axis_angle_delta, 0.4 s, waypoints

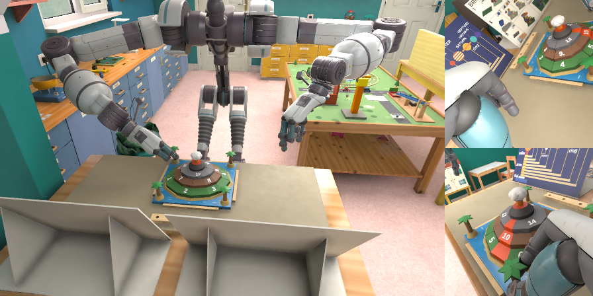R 550 -113 65, -41 52 -75, 80 60 -1, 0, tips 23 43 153, 25 71 155, 9 56 79. L 577 314 165, 0 0 -100, -77 64 0, 40, tips 21 -16 153, 21 -99 155, 9 -55 93. Base. Camera 1430 183 648, -85 -10 -52, -12 99 0

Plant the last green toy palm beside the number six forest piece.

right position: 0.0 0.0 -0.3; rotation: -0.51 0.32 -0.80 0.3; gripper: 0.0; thumb: 0.1 0.7 -0.2; index: 0.1 -0.8 -0.2; middle: 0.0 0.0 0.0
left position: 0.0 -0.1 0.0; rotation: -0.74 0.52 0.42 0.3; gripper: 4.0; thumb: 0.0 0.0 0.0; index: 0.0 0.0 0.0; middle: 0.0 0.0 0.0
base: 0.0 0.0 0.0
